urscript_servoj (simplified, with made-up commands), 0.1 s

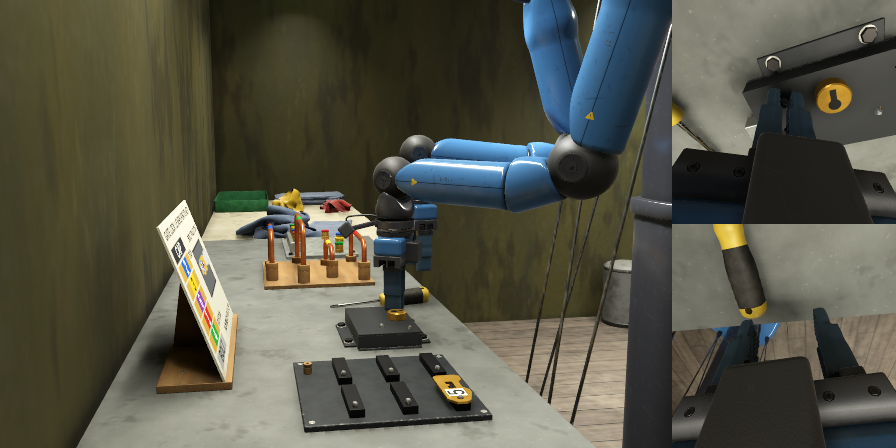R joints 10 -24 120 0 -97 -16, 284 -254 78, 0 0 -100, 9 -100 0, 56. L joints -44 9 83 0 -91 -165, 375 -70 44, 0 0 -100, 48 88 0, 9. Torso joints 845. Base. Camera 625 1065 356, -13 -98 -14, -99 13 -1
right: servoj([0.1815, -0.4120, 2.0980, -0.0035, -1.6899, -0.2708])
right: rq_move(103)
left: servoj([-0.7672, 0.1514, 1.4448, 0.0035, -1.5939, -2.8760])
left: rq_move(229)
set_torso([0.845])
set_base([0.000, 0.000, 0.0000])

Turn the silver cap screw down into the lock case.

left: servoj([-0.7670, 0.1515, 1.4439, 0.0028, -1.5938, -2.9175])
left: rq_move(189)
set_base([0.000, 0.000, 0.0001])
